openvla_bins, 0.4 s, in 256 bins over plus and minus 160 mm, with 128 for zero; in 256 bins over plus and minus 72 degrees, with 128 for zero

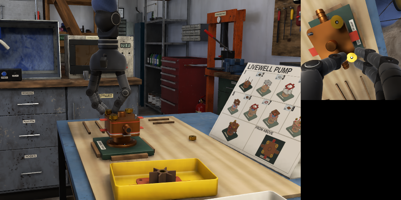R -128 21 1077, -1 99 16, -99 -3 12, 16, tips 0 -20 177, 15 17 179, -15 18 179. Base. Camera 331, 1 -99 -16

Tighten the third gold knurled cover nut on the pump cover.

127 129 127 128 189 138 0 128 132 125 128 126 126 128 125 126 128 128 128
